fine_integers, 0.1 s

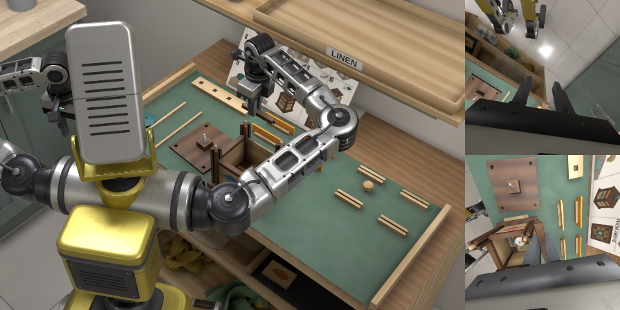R 475 -206 188, 5 4 -100, 90 -44 2, 13. L 277 222 211, 0 0 -100, 10 100 0, 42. Base. Camera -671 -367 1235, 67 13 -73, 19 -98 0
47509,-20608,18848,-26564,-16527,-1020,1291,27717,22216,21067,-1508,-31337,0,4163,0,0,0

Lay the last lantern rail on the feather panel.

43956,-22246,19948,-26785,-15854,-1033,0,27719,22223,21069,-1510,-31344,-16,4163,0,-2,2
